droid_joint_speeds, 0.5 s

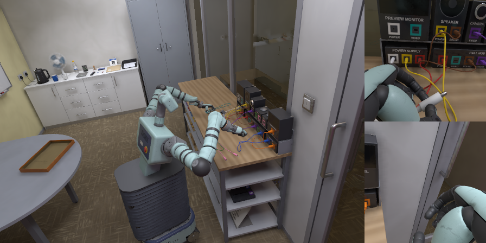R joints 151 122 -95 131 -140 113 -110, 471 -403 242, 46 24 -85, 47 -88 0, 13, tips 14 21 90, 14 57 91, 5 37 62. L joints 132 76 -129 99 -145 -12 -41, 655 169 85, 2 -76 -65, -100 3 -6, 2, tips 17 -28 90, 16 -46 91, 6 -38 53. Torso joints 95. Base. Camera -255 -1294 1013, 34 80 -49, 88 -45 -13

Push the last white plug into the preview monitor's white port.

[-0.01, 0.00, -0.02, 0.00, 0.00, -0.02, 0.02, 0.84, 0.000, 0.000, 0.000, 0.000, 0.000, 0.000, 0.000, 0.000, 0.000, 0.17, -0.18, 0.15, 0.12, 0.34, 1.48, -0.32, 1.00, 0.002, -0.019, -0.012, 0.003, 0.012, -0.013, 0.000, 0.000, 0.000, 0.003, 0.000, 0.000, 0.000]
